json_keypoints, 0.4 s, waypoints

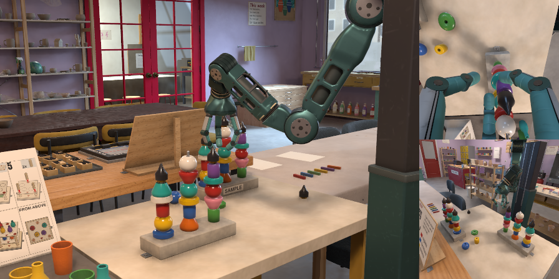R 384 262 256, 1 1 -100, -93 36 -1, 36, tips 0 -25 151, 23 13 152, -23 13 151. Base. Camera -886 930 549, 88 -44 -19, -45 -89 -1
{"arm": {"points": [383.3, 261.5, 376.4, 410.4, 252.4, 256.6, 358.4, 272.2, 256.3], "thumb": [0.0, -25.0, 151.1], "index": [22.9, 13.2, 151.6], "middle": [-23.2, 13.4, 151.4]}, "base": [0.0, 0.0, 0.000]}

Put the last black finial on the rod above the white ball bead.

{"arm": {"points": [445.7, 116.8, 322.5, 479.7, 91.4, 202.6, 411.9, 141.1, 202.4], "thumb": [0.0, -40.0, 152.1], "index": [34.9, 20.2, 152.6], "middle": [-35.2, 20.4, 152.4]}, "base": [-0.1, 0.0, 0.001]}
